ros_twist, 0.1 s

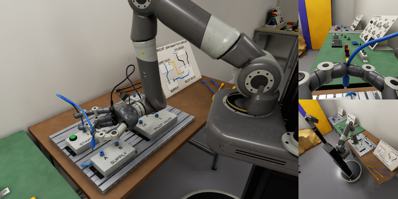R 515 218 162, 45 89 -7, 89 -45 0, 0, tips 0 -14 159, 30 95 176, 0 8 161, -30 103 174. Base. Camera 137 617 590, 34 -80 -50, -92 -39 -1

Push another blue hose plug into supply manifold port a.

twist: {linear: {x: -0.017, y: -0.031, z: -0.023}, angular: {x: 0.00, y: 0.00, z: 0.00}}
gripper: {position: 0.000}
thumb: {thumb_x: 0.000, thumb_y: 0.000, thumb_z: 0.000}
index: {index_x: 0.000, index_y: 0.000, index_z: 0.000}
middle: {middle_x: 0.000, middle_y: 0.000, middle_z: 0.000}
ring: {ring_x: 0.000, ring_y: 0.000, ring_z: 0.000}
cmd_vel: {linear: {x: 0.000, y: 0.000}, angular: {z: 0.00}}
